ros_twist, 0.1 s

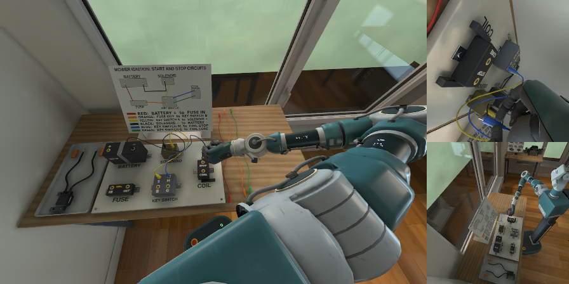R 398 -154 122, 90 21 -37, -32 92 -24, 0, tips 18 35 106, 19 56 108, 7 45 63, -10 43 56, -22 42 51. Base. Head -29 57. Camera 112 -38 645, 47 -26 -84, -48 -88 0

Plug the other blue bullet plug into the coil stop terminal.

twist: {linear: {x: -0.041, y: 0.086, z: -0.019}, angular: {x: 0.53, y: 0.03, z: -0.83}}
gripper: {position: 0.000}
thumb: {thumb_x: 0.000, thumb_y: 0.000, thumb_z: 0.010}
index: {index_x: 0.000, index_y: 0.000, index_z: 0.000}
middle: {middle_x: 0.000, middle_y: 0.000, middle_z: 0.018}
ring: {ring_x: 0.000, ring_y: 0.000, ring_z: 0.000}
little: {little_x: 0.007, little_y: -0.010, little_z: 0.021}
cmd_vel: {linear: {x: 0.000, y: 0.000}, angular: {z: 0.00}}
head: {pan: 0.00, tilt: 0.00}
